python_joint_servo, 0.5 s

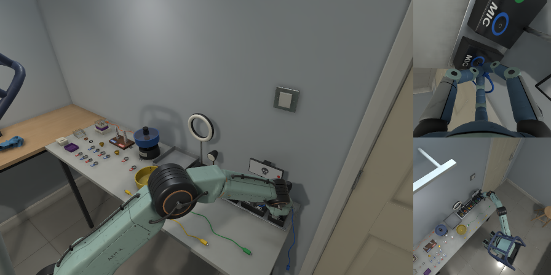R joints 32 40 69 38 37 -55, 641 -320 72, 55 1 -84, 84 -1 55, 3, tips 0 -5 143, 11 3 145, -12 2 145. Torso joints 177. Base. Camera -35 -437 818, 68 48 -54, 57 -82 -1
arm.servo_j([0.557, 0.704, 1.211, 0.667, 0.652, -0.968])
arm.gripper.move(0.003)
arm.move_thumb(0.000, -0.005, 0.143)
arm.move_index(0.011, 0.003, 0.145)
arm.move_middle(-0.012, 0.002, 0.145)
torso.move(0.177)
base.move(0.000, 0.000, 0.000)

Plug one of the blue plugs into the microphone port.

arm.servo_j([0.523, 0.814, 0.943, 0.366, 0.909, -0.678])
arm.gripper.move(0.000)
arm.move_thumb(0.000, 0.003, 0.137)
arm.move_index(-0.007, -0.005, 0.133)
arm.move_middle(0.008, -0.004, 0.133)
